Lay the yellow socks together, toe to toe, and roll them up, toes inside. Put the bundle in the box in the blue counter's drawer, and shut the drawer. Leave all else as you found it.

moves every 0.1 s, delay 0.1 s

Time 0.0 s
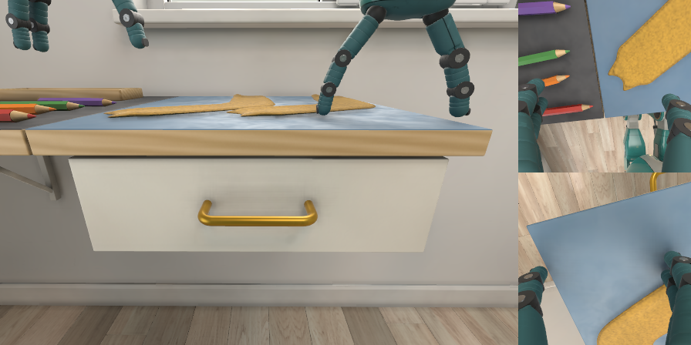C520 R540505327500600500402500518126t500425646i512574647m488574647e604457291 L449488337500600500598500480126t500575645i512426647m488426647e386441297 E511520

hold
R500498500 L500498500
R500494500e499501500 L500494500e500500501
R500489500e498499500 L500488500e500497502
R500484500e497494499 L500484500e500492502
R500479500e497488498 L500480500501500500500e501487501
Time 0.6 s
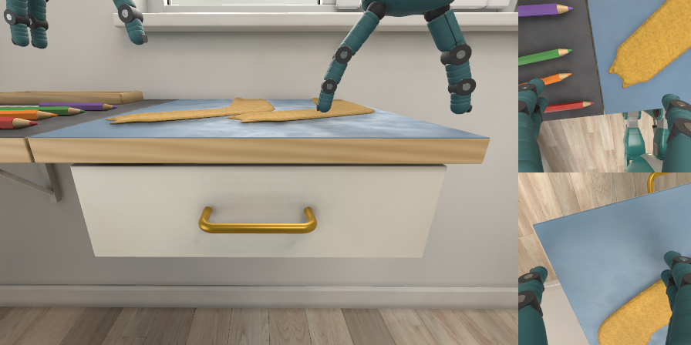C520 R540504327500600500402500518126t500425646i512574647m488574647e603460291 L449487337500600500598500480126t500575645i512426647m488426647e386444297 E511520

R500475500501500500500e497484498 L500475500e501484501
R499472500e496482498 L500471500e503483502
R500471500e496481499 L500471500e503482502
R500475500e497481498 L500475500e502483501
R500478500e497481498 L500478500e502482500
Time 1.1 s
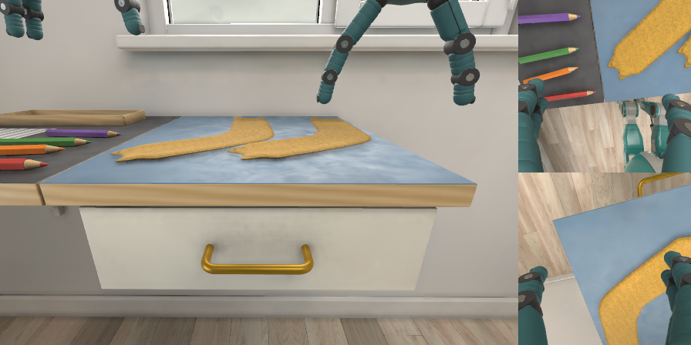C520 R539501326500600501402500519126t500425646i512574647m488574647e601463289 L448484336500600501598500480126t500575645i512426647m488426647e387447297 E511520

R500480500e497482498 L500480500e501482499
R500479500e497482498 L500479500e501482499
R500479500e497481497 L500479500501500500500e501483499
R500478500501500500500e497479496 L500478500e501481499
R500477500e497477496 L500477499e502478498
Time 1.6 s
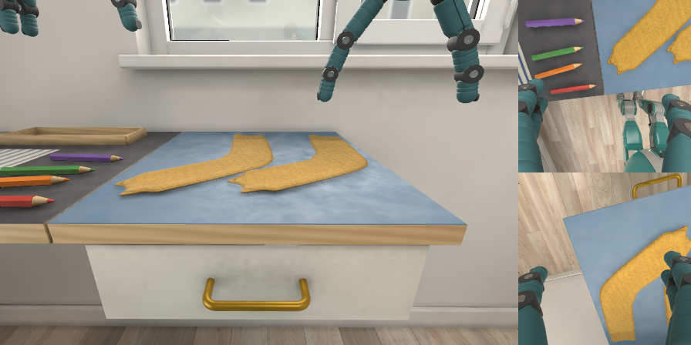C520 R539501325500600501402500519126t500425646i512574647m488574647e600464286 L448484334500600501598500480126t500575645i512426647m488426647e387449296 E511520

R500479500e497479496 L500478499e502479498
R500481500e497481495 L500481500e501481498
R500478500e496478494 L500479500e502479497
R500476500e496475493 L500476500501500500500e502477496
R500477499e495476493 L500476499e502478496
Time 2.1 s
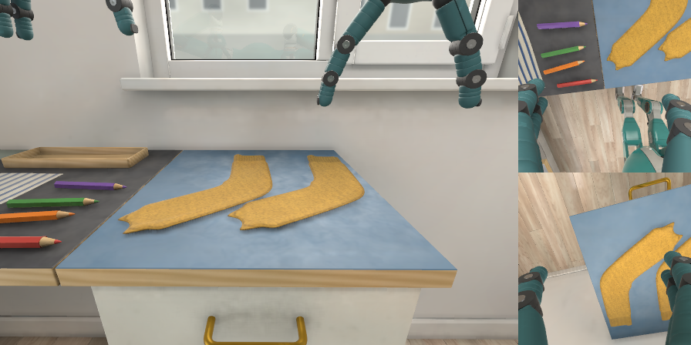C520 R539502323500600502402500518126t500425646i512574647m488574647e598466282 L448485333500600502598500481126t500575645i512426647m488426647e388451292 E511520

R500479499501500499500e495478492 L500479500e503479496
R500482500e494479491 L500481500e503480495
R500482500500500500500e493480490 L500482500e504480494
R500485500e492481488 L500484500e505482494
R500490500499500500500e490483487 L500490501499500500500e506484493
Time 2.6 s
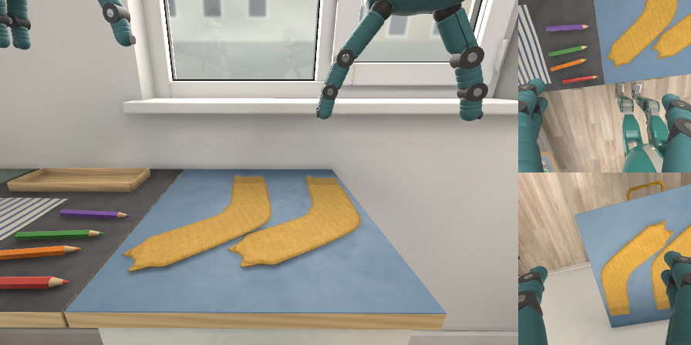C520 R538506322501600502402500519126t500425646i512574647m488574647e594468276 L447489331500600502598500481126t500575645i512426647m488426647e389454288 E511520

R500497501499500500500e491492490 Le506490494
R500503501498500501500e494502496 L500503502499500501500
R500506500
L501499501500500500500
hold
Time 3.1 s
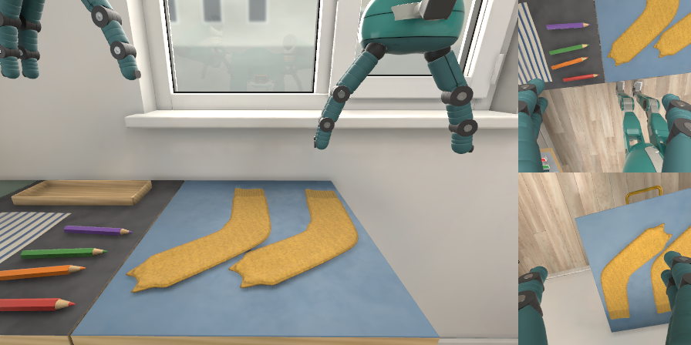C520 R538514321500600499402500519126t500425646i512574647m488574647e591473271 L447496331499600500598501481126t500575645i512426647m488426647e392458286 E511520

hold
E500501
E500517
E501544
E501573
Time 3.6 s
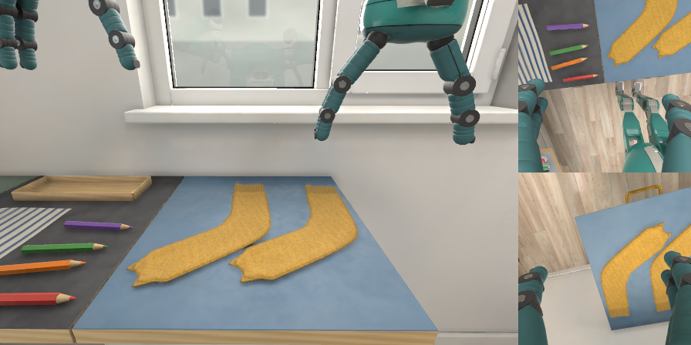C522 R538512321500600500402500519126t500425646i512574647m488574647e591472272 L448495331500600500598500480126t500575645i512426647m488426647e391457286 E511522

E501587
E501578
E501551
hold
hold
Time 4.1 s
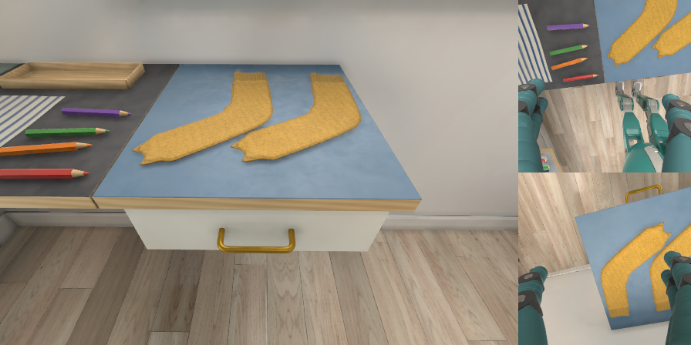C543 R539504324500600500402500519126t500425646i512574647m488574647e591464274 L448487334500600500598500480126t500575645i512426647m488426647e392449290 E511544

hold
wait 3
B501500501
B504500508
B510499521
B517499536
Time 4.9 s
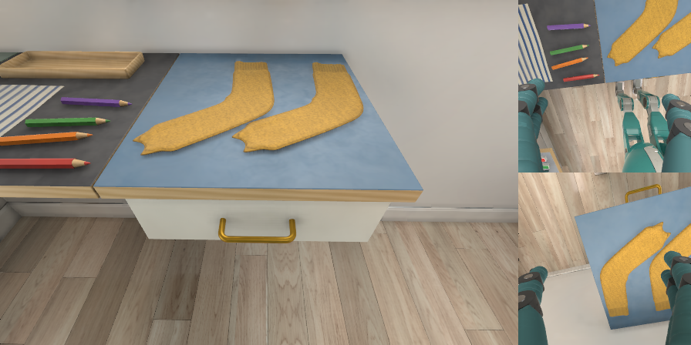C544 R539504324500600500402500519126t500425646i512574647m488574647e591464274 L448487334500600500598500480126t500575645i512426647m488426647e392449290 E511545

B524499549
B529499560
B533499567
B535499572
B536499574
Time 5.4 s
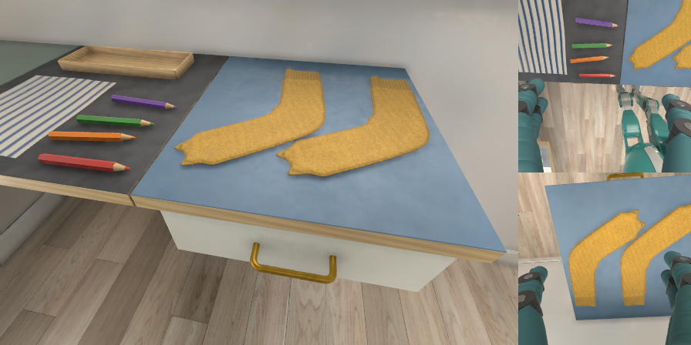C544 R539504324500600500402500519126t500425646i512574647m488574647e591464274 L448487334500600500598500480126t500575645i512426647m488426647e392449290 E511545

B536499573
B534499569
B530500562
B525500552
B519499540
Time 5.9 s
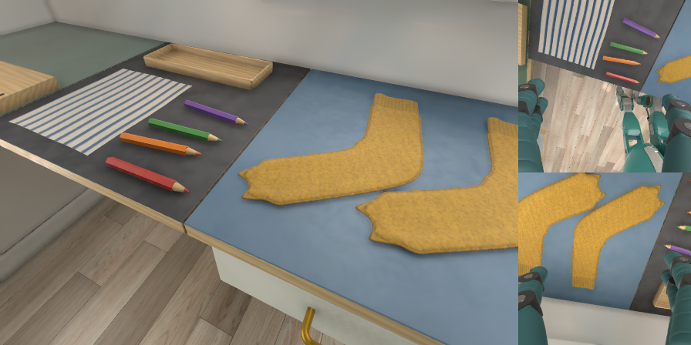C544 R539504324500600500402500519126t500425646i512574647m488574647e591464274 L448487334500600500598500480126t500575645i512426647m488426647e392449290 E511545

B512499526
B505500512
hold
hold
hold
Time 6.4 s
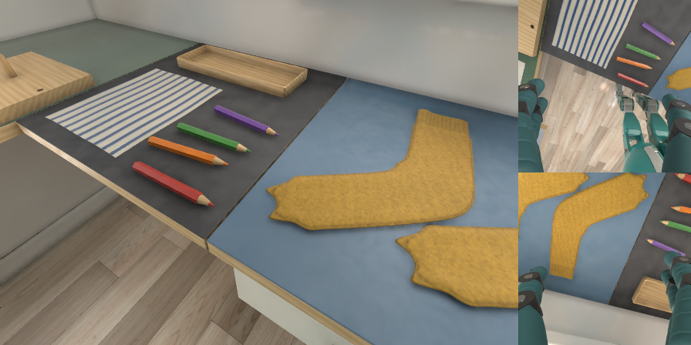C544 R539504324500600500402500519126t500425646i512574647m488574647e591464274 L448487334500600500598500480126t500575645i512426647m488426647e392449290 E511545

hold
hold
hold
hold
R500500500 L500500500 E494502
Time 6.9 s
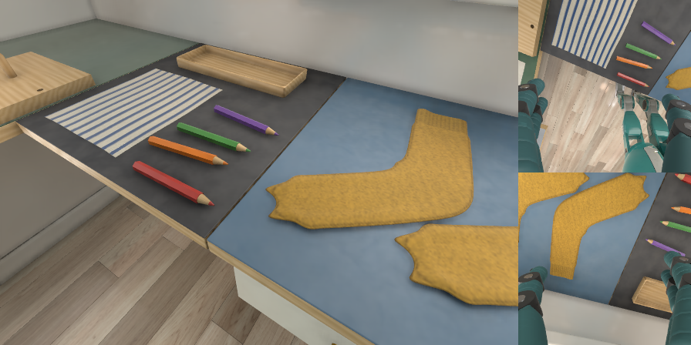C544 R539504324500600500402500519126t500425646i512574647m488574647e591464274 L448487334500600500598500480126t500575645i512426647m488426647e392449290 E511545

E473509
E442519
E415527
E404531
E415527
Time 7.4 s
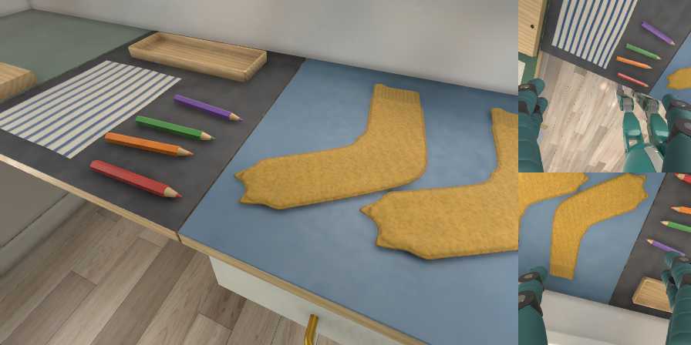C548 R521503330500600500400500500126t500425646i512574647m488574647e581463291 L430486323500600500600500499126t500575645i512426647m488426647e383448269 E500548

E444518
hold
hold
hold
hold
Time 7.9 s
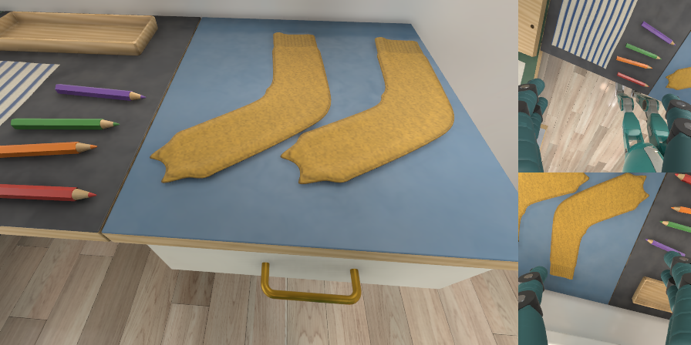C553 R491501333500600500404500471126t500425646i512574647m488574647e560461314 L406484300500600500596500528126t500575645i512426647m488426647e377446234 E483554

hold
hold
R506503502500498500500t500504500i500496500m500496500e507496500 L510505500t500496500i500504500m500504500e501497501
R512506505500495500500t500512500i500488500m500488500e514493500 L520511500500499500500t500488500i500512500m500512500e503495504
R519510508501492499500e519496500 L531515501t500488500i500512500m500512500e505500509
R524513509501490499500t500510499i500489499m500489499 L537518502500498500500t500490500i500511500m500511500e506506515
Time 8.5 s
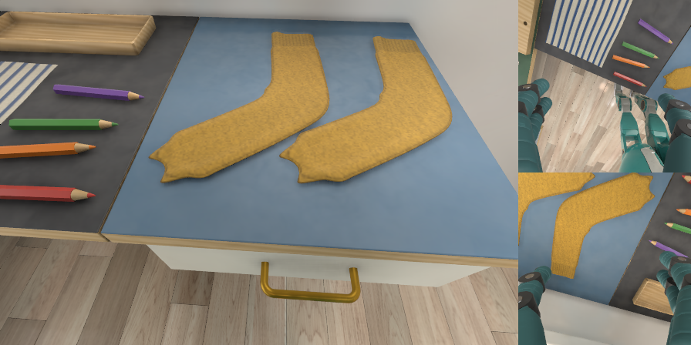C553 R494503335500600500406500466116t500433646i512566647m488566647e563460314 L411487299499600500596500530117t500568646i512434647m488434647e378445234 E483554

R526515511501489499500t500507499i500490499m500490499 L539521501t500493500i500511500m500511500e508509518
R527514511501488499500t500506500i500489500m500489500 L540521501500498500500t500494500i500511500m500511500e510509519
R527513511501488499500t500506500i500488500m500488500 L540520501t500494500i500511500m500511500
R527515511501488499500t500506500i500487500m500487500 L540521501500498500500t500494500i500511500m500511500
R527516511501488499500t500507500i500488500m500488500 L539521502t500493500i500511500m500511500
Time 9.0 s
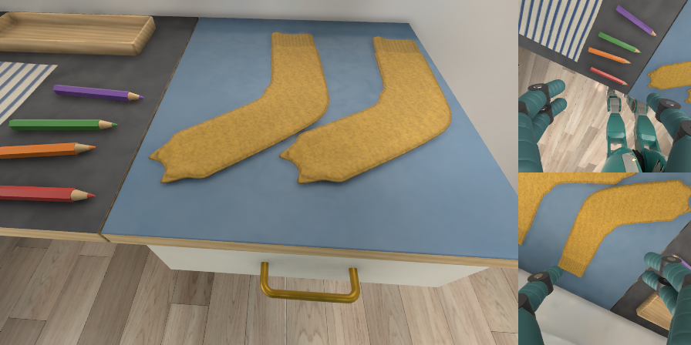C553 R508511340501600502416503446089t500443646i512550647m488550647e575462313 L433498300499600500595501532090t500556646i512450647m488450647e383449244 E483554

R527515511501488499500t500508500i500488500m500488500 L540520502500498499500t500492500i500511500m500511500
R527514511501488499500t500509500i500488500m500488500 L540521501t500491500i500512500m500512500
R528514511501488499500t500509500i500488500m500488500 L539521501500499500500t500491500i500512500m500512500
R527515511501489499500t500509500i500488500m500488500 L539520502500498500500t500491500i500512500m500512500
R527515510501489499500t500509500i500488500m500488500 L540520502t500492500i500512500m500512500
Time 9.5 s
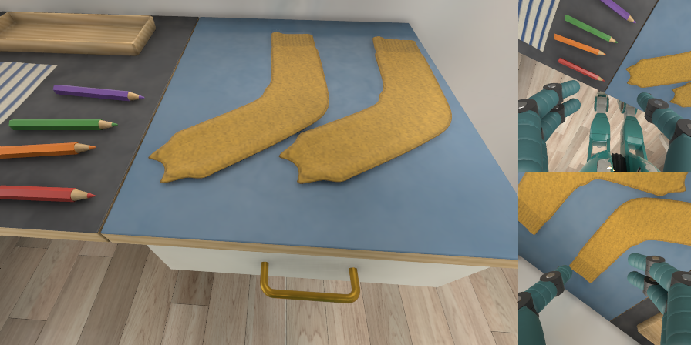C553 R523519346503600505430505429060t500455646i512532647m488532647e587465310 L455509300500600500594500535061t500545646i512466647m488466647e393456256 E483554

R527515511501488500500t500512500i500495500m500495500 L540521501501498500500t500489500i500511500m500511500
R527514511501488500500t500512500i500495500m500495500 L540520501t500488500i500506500m500506500
R527514511501488499500t500512500i500496500m500496500 L540520501500498500500t500488500i500504500m500504500
R527515511502488499500t500509500i500499500m500499500 L539520502t500491499
R527515511502488499500t500504499i500495499m500495499 L539521502500499500500t500496499i500505499m500505499
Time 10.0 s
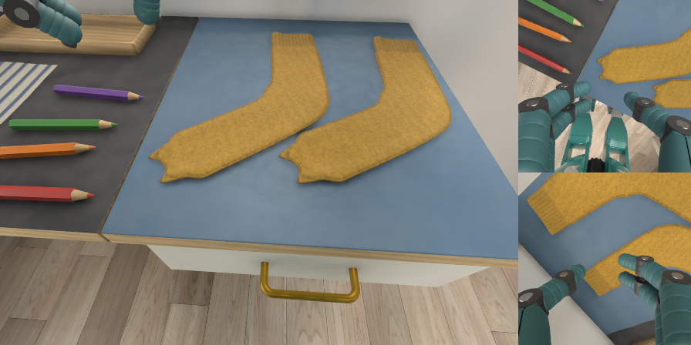C553 R538527352503600507448507415034t500471646i512522647m488522647e597467306 L477520300500600500592501539034t500529646i512478647m488478647e407463268 E483554

R528515511501489499500t500503500i500499500m500499500 L540521502501498500500t500496500i500501500m500501500
R528514511501489499500t500503499i500498499m500498499 L540521501t500496499i500503499m500503499
R527514510501488499500t500509498i500495499m500495499 L539520501500498499500t500490497i500506498m500506498
R527515510501488499500t500501500i500499500m500499500 L540520502500498499500t500498500i500500499m500500499
R527515511501488499500t500505499i500496499m500496499 L540521502t500500501i500497501m500497501
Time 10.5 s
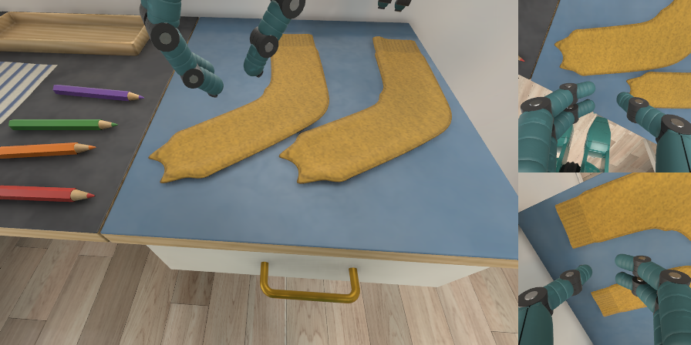C553 R553535358502599510468510406022t500479644i512519646m488519646e605469302 L498531301500600499591500542021t500520644i512483646m488483646e426469275 E483554

R526514510501489499500t500498501i500503501m500503501 L539520501501499500500
R524512510502490499500t500499501 L538519502501498500500
R519511508501492500500 L532516501i500499500m500499500
R514508506501494500500 L523512501
R508504503 L512506501
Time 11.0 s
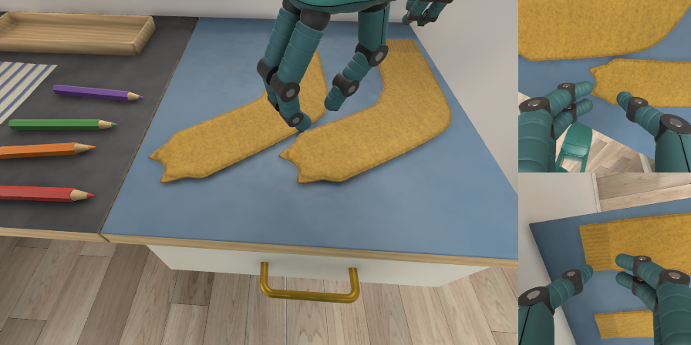C553 R565542363501599512485512402025t500478645i512520646m488520646e609471298 L518541301499600500590501544026t500522646i512479647m488479647e446475278 E483554

L504502500
R499499500500499500500
hold
hold
R499507499496500500500 L501510499
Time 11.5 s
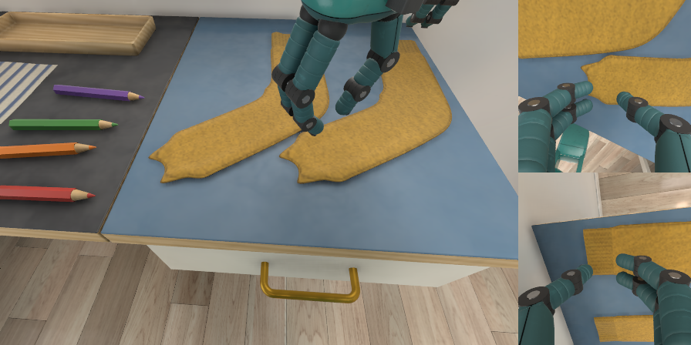C553 R566542363501599512488512402025t500478645i512521646m488521646e610471298 L520542301500600500590500544026t500522646i512479647m488479647e449476278 E483554

R499515499491499501500 L503519498500499500500
R499520500490498501500 L503522498
R499520500492498501500 L502519499
R499519500495499500500 L500517499
R500517500 L500514500
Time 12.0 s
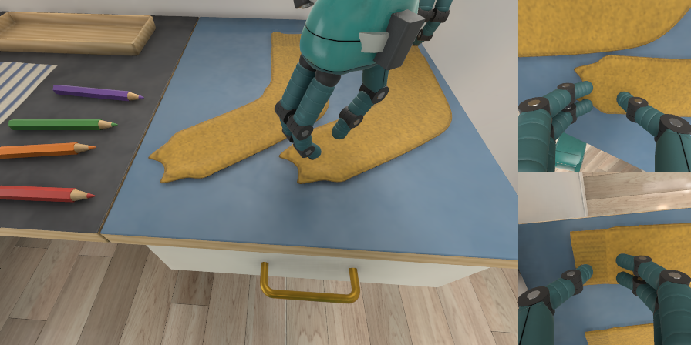C553 R565551362499600499490498401025t500478645i512521646m488521646e604475301 L521552300500600500590500545026t500522646i512479647m488479647e451480277 E483554

R500511500 L500508500
L500503500
hold
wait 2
R500502500 L500503500
R500505500 L500505500
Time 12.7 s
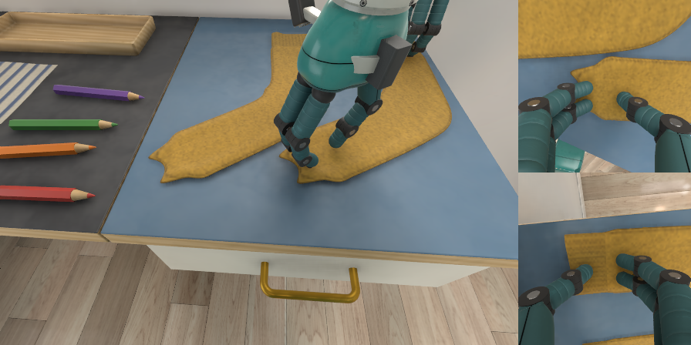C553 R566554362500600498490498401025t500478645i512521646m488521646e602478301 L521555300500600500590500544026t500522646i512479647m488479647e451482276 E483554

R500506500 L500505500
R500504500 L500503500
L500502500
R500503499 L500502501
hold
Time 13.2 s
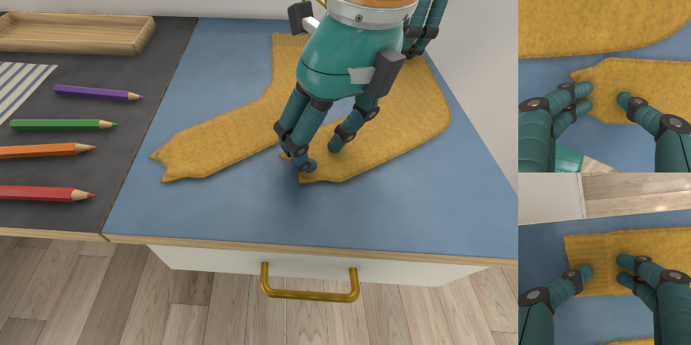C553 R566556363500600498490498401025t500479645i512521647m488521647e602479301 L521557300500600500590500544026t500522646i512479647m488479647e451484276 E483554

hold
Rt500503500i500496500m500496500 Lt500496500i500504500m500504500
R500502500t500504500i500495500m500495500 L501501501t500495500i500505500m500505500
R500502502 L502501502
R501501503t500504500i500495500m500495500 L503501502t500495500i500505500m500505500
R501501503t500504500i500495500m500495500 L503501502t500495500i500505500m500505500
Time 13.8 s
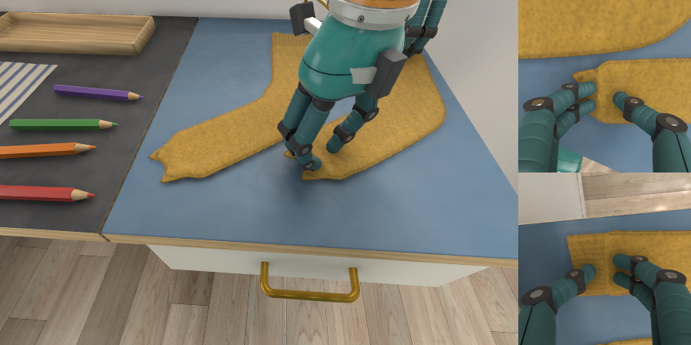C553 R566556363500600498490498401017t500482645i512517646m488517646e601479302 L522557301500600500590500544017t500517645i512483647m488483647e452484276 E483554

R501501503i500495500m500495500 Lt500496500i500505500m500505500
R501501503t500503501i500495500m500495500 L502500501t500496500i500505500m500505500
R500501503t500503501i500495500m500495500 L503501502t500496500i500505500m500505500
R500501504t500504501i500495500m500495500 L503501502t500496500i500505500m500505500
R501502504t500504500i500495500m500495500 L503501502t500496500i500505500m500505500
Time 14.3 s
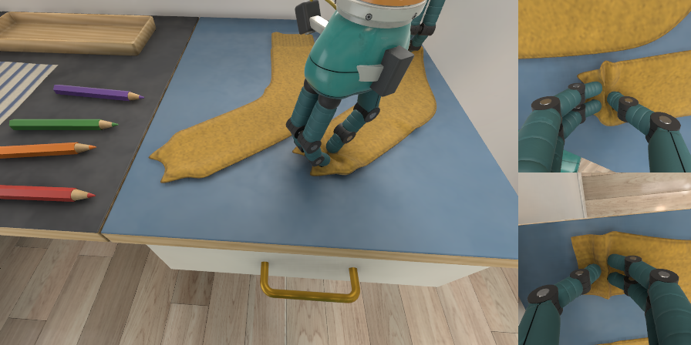C553 R566556365500600498490498401006t500488645i512511647m488510647e600479302 L523557301500600500590500545004t500511645i512490647m488490647e454484276 E483554

R501502503t500505500i500494500m500495500 L503501501t500496500i500505500m500505500
R500501502t500505500i500494500m500495500 L502501501t500496500i500505500m500505500
Ri500494499m500494499 Lt500496500i500506500m500505500
Rt500506499i500493499m500493499 Lt500495500i500506500m500505500
Rt500504498i500496498m500496498 Lt500495500
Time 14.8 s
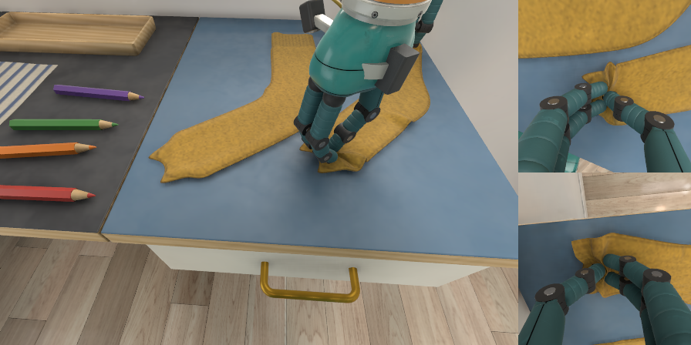C553 R566555366500600498490498401000t500492646i512506648m488507648e599479303 L524557302500600500590500544000t500507646i512495647m488496647e455483276 E483554

Rt500510495i500491496m500492496 Lt500498499i500503499m500503499
Rt500516492i500487494m500487494 Lt500492496i500508496m500508496
Rt500517491i500485493m500486493 Lt500486493i500512494m500512494
R499494500502500500500m500486494 L498495500t500483491i500514493m500514493
R497484500505500500500 L497483500
R494472501508500500500 L494472501m500511495
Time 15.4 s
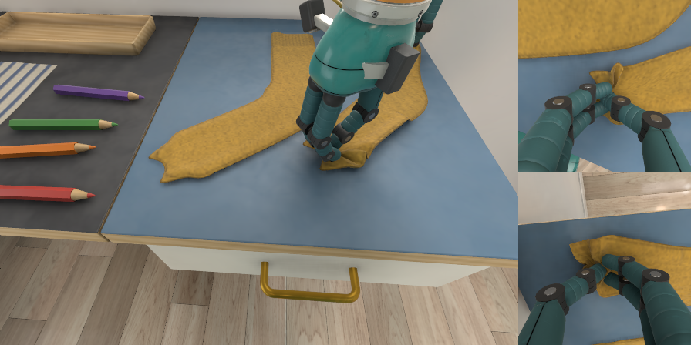C553 R566555365500600499490499401000t500493646i512505647m488505647e600479302 L524556302500600500590500544000t500503645i512501646m488500646e455483276 E483554

R491465500509500499500 L491465501t500487493
R486463501507500499500 L486463501
R482466502 L481465501
R481471503501500500500 L481472502t500503501i500495501m500496501
R483478503 L484478503
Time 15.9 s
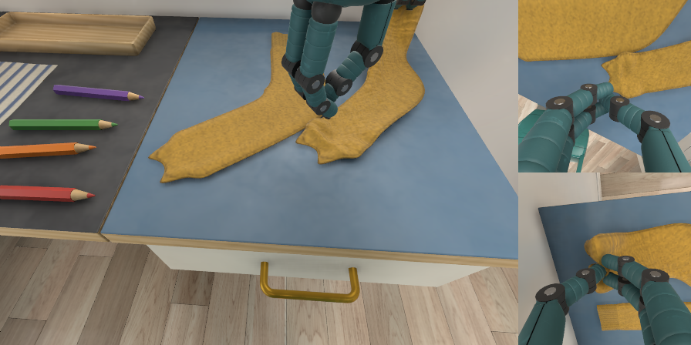C553 R560537367501599511490511401000t500493646i512505647m488505647e604471302 L517538303500600500590500544000t500502644i512501646m488500646e447473278 E483554

R489487501 L490487501m500496500
Lm500498500
R500500500 Lt500500501i500498500m500499500
Lt500501500
L500500500m500499500
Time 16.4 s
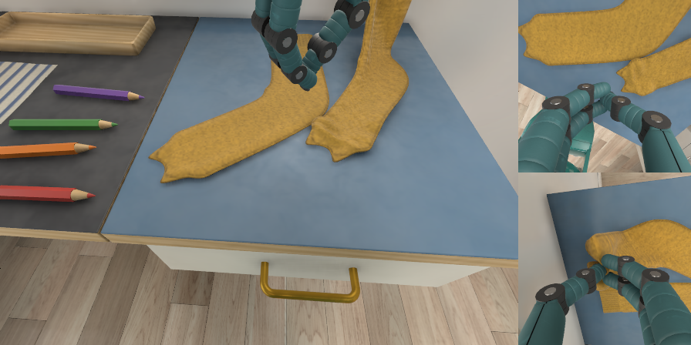C553 R555531367501599512490512401000t500493646i512505647m488505647e602469303 L513532303500600500590500544000t500503645i512498646m488497646e442470279 E483554

Lt500502500i500498500m500499500
hold
Lt500501500m500499500
Lm500500499
Lt500501500m500501500
Lt500501500m500500501
L503503501500499500500t500502500i500497501m500499501
L509509504500494500500t500509501i500491502m500492501
L516516507500489500500t500518501i500482502m500483501
L523522510500485499500t500521501i500479501m500480501
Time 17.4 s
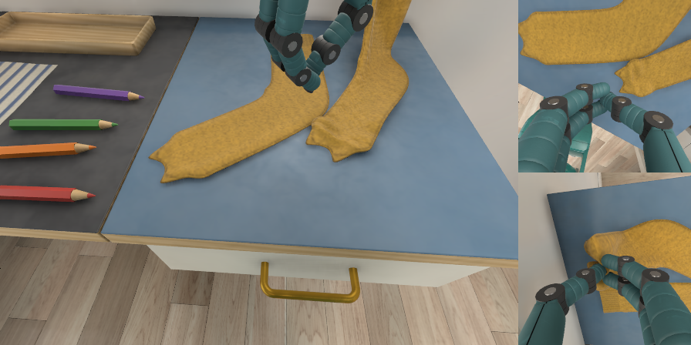C553 R555531367501599512490512401000t500493646i512505647m488505647e602469303 L514534304500600500588500548000t500505644i512496646m488497646e444471279 E483554

L526526511500483499500
L526526511501482500500t500507500i500492500
L522524510501484500500m500497500
L515522507501490500500i500500501
L508520504501494500500t500499501i500501500
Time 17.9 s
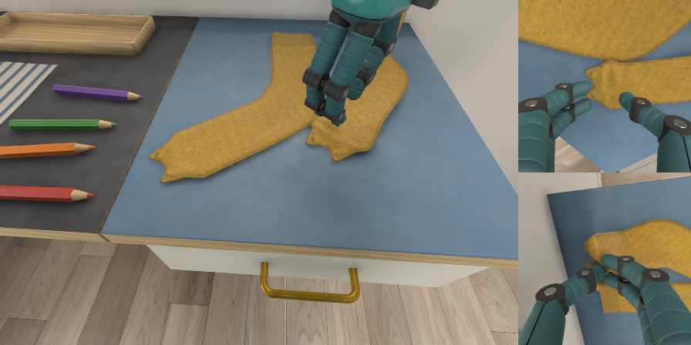C553 R555531367501599512490512401000t500493646i512505647m488505647e602469303 L527547309500600499570500572031t500525645i512476647m488477647e460477277 E483554

L504519502
L501516501
Lt500499500m500501499
L499502500i500501500
Lm500501500
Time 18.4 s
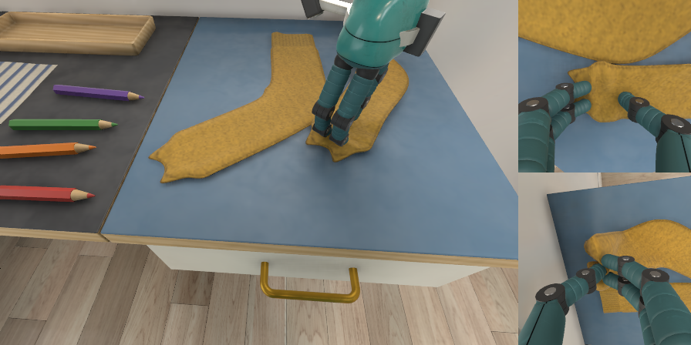C553 R555531367501599512490512401000t500493646i512505647m488505647e602469303 L530555310500600500566500575030t500524646i512477647m488477647e465482275 E483554

hold
L500501500
L500503500
L500505500
L500505500
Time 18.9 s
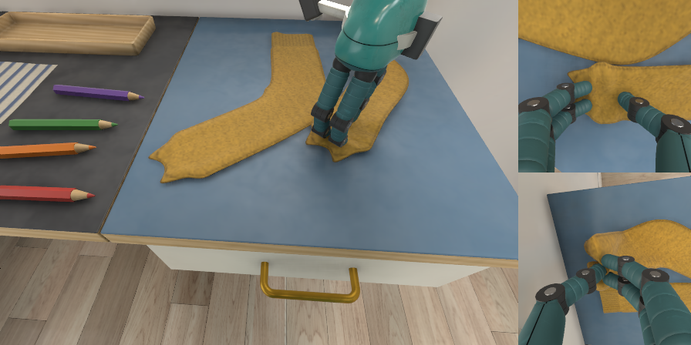C553 R555531367501599512490512401000t500493646i512505647m488505647e602469303 L529556310500600500566500575029t500524646i512478647m488478647e465482275 E483554

L500503500
L500502500
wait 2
Lt500499500m500499500
L501502501t500495500i500505500m500505500
hold
L502501502t500495500i500505500
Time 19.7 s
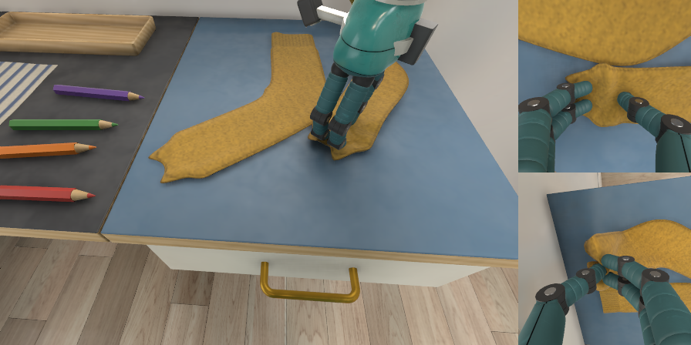C553 R555531367501599512490512401000t500493646i512505647m488505647e602469303 L529557310500600500566500575027t500522645i512479647m488479646e466483274 E483554

L502501503t500495500i500505500m500505500
L503501503t500495500i500505500m500505500
L503501503t500496500i500505500
L503501502t500496500i500505500m500505500
L502501502t500496500i500505500m500504500
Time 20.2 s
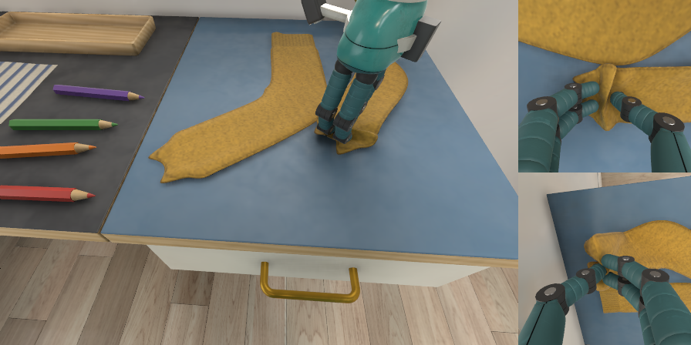C553 R555531367501599512490512401000t500493646i512505647m488505647e602469303 L530557312500600500566500575011t500514645i512487647m488486646e468482274 E483554

L502501503t500496500i500505500m500504500
L503501503t500496500i500505500m500504500
L503501502t500496500i500505500m500504500
Lt500496501i500505500m500504501
Lt500496500i500506499m500505500
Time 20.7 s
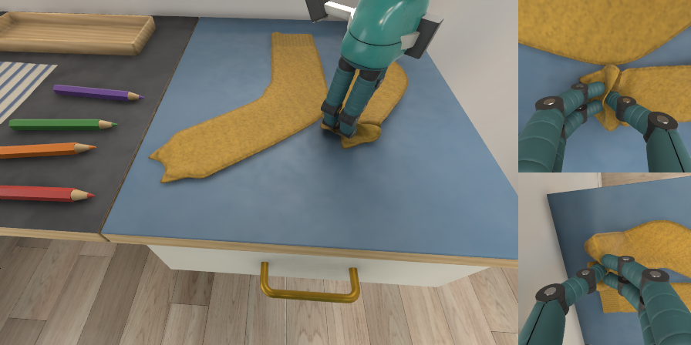C553 R555531367501599512490512401000t500493646i512505647m488505647e602469303 L532557313500600500566500575000t500509645i512492647m488492646e470482273 E483554

Lt500494500i500507499m500506500
Lt500499499i500503499m500507499
Lt500496498i500504498m500503498
Lt500489495i500510496m500508496
L500502501t500483492i500514494m500511494
Lt500481491i500516493m500514494
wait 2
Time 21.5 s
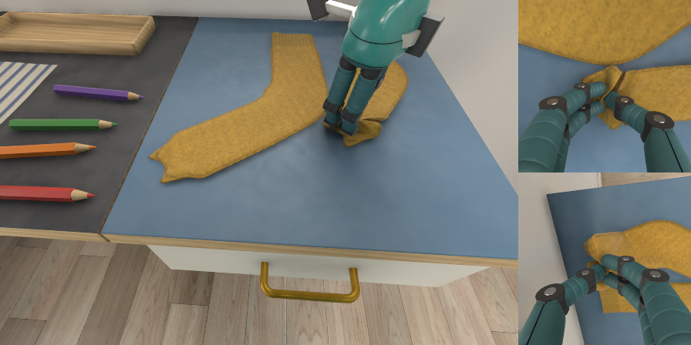C553 R555531367501599512490512401000t500493646i512505647m488505647e602469303 L532557313500600500566500575000t500508646i512494648m488495647e470482273 E483554

L498490500
L496479500
L493470501
L490467500499500500500
L486467501
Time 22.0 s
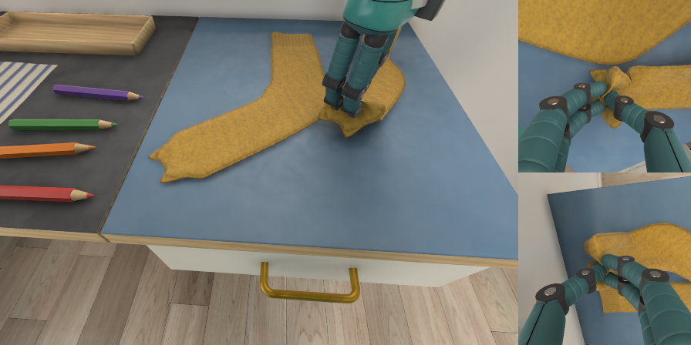C553 R555531367501599512490512401000t500493646i512505647m488505647e602469303 L529547313500600500566500575000t500508646i512494648m488495647e466478275 E483554

L482471502
L481475502
L484481501
L491489501
hold
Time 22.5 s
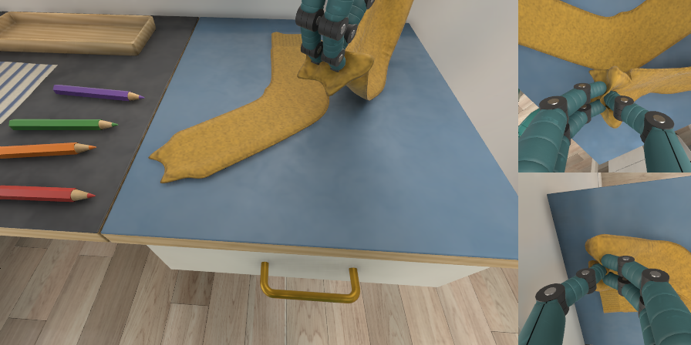C553 R555531367501599512490512401000t500493646i512505647m488505647e602469303 L521534314500600500566500575000t500508646i512494648m488495647e456470279 E483554

hold
hold
hold
hold
R490500494500498500500 L490501491500503500500
R480501488500496500500 L480501481500507500500
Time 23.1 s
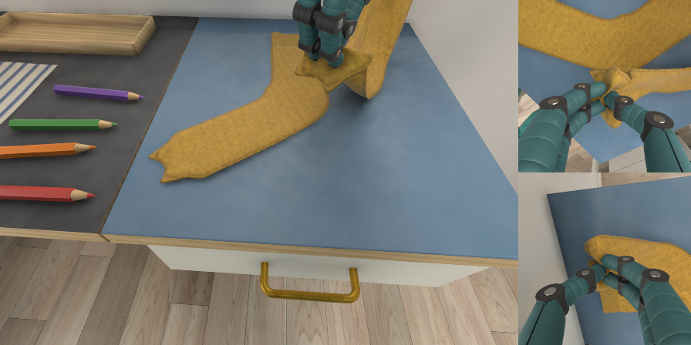C553 R555531367501599512490512401000t500493646i512505647m488505647e602469303 L520534314500600500566500575000t500508646i512494648m488495647e455470279 E483554

R470501482500495500500 L472501472499511500500
R465502480501494500500 L468501468499513500500
R463506482501493500500 L467502467499513500500
R464511487500494500500 L466505471499512500500
R467519498499497500500 L466514484499509500500
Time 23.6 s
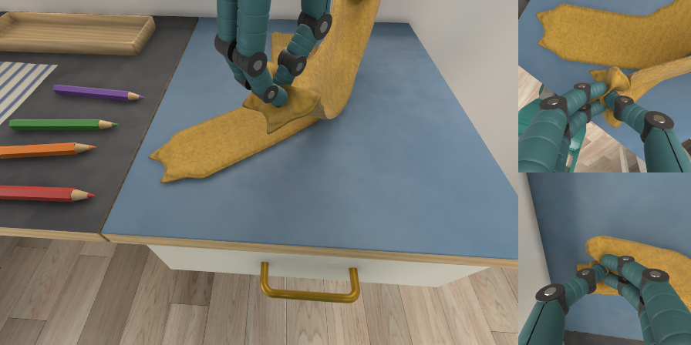C553 R537533358500599513501513401000t500493646i512505647m488505647e597471305 L504534299500600500581500559000t500508646i512494648m488495647e435471277 E483554

R471526508498499500500 L466525498499506500500
R474530513495499500500 L469531508
R476530514492500500500 L473532513
R481525512493500500500 L478529512
R486520508495500500500 L483524509
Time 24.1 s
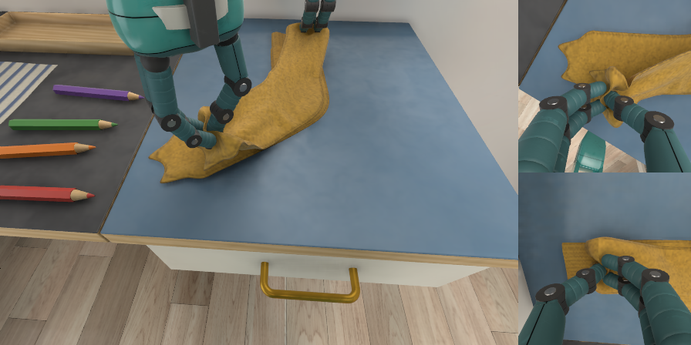C553 R522547363500600503503503400000t500493646i512505647m488505647e579479310 L488548300500600499585500553000t500508646i512494648m488495647e420477272 E483554

R491516505 L488519506
R494514504 L492516504
R497509503 L496510502
L499504501
hold
